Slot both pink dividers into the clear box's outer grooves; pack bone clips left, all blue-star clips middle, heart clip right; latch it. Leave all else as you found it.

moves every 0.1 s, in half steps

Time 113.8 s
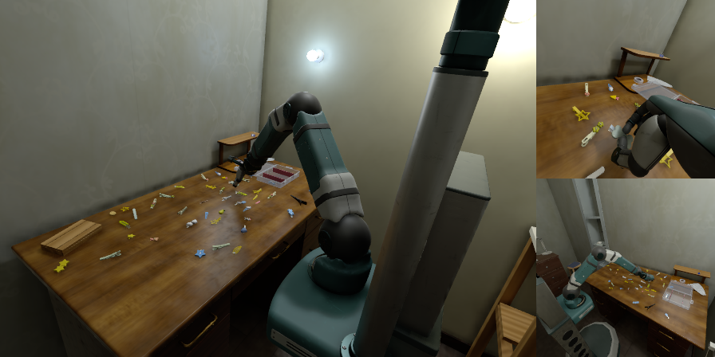C523 R476632540459591504506498600003t518531606i519554608m507544568e526530446

R573498585500514497500
R573498585500514497500
R573498585500514497500
R574498584502512499500
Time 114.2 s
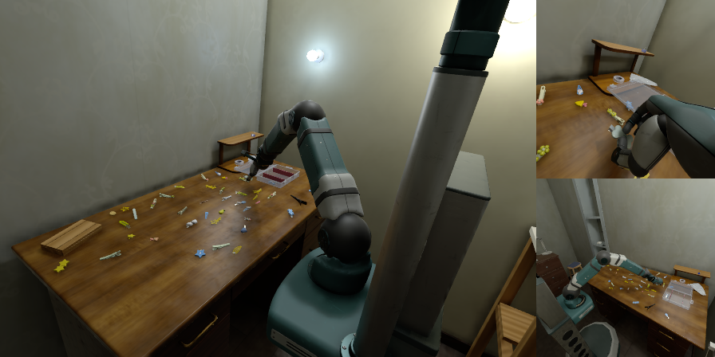C523 R488632555461592507515499599003t518531606i519554608m507544568e531536453

R574498584502512499500
R570498582500512497500
R564502575500510497500
R551504559502508499500
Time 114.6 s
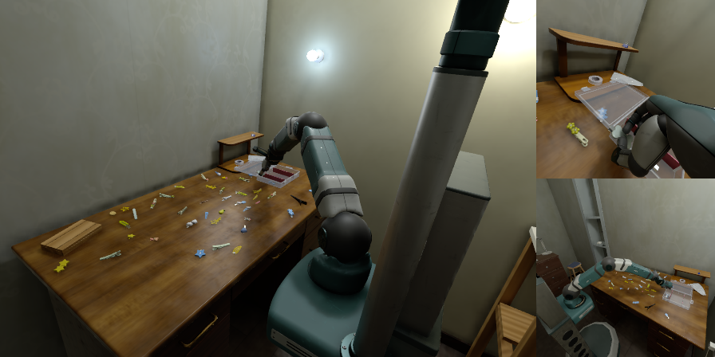C523 R503632573464593510523499597003t518531606i519554608m507544568e536545461

R538506541502506499500
R522508523
R513512512
R505512506
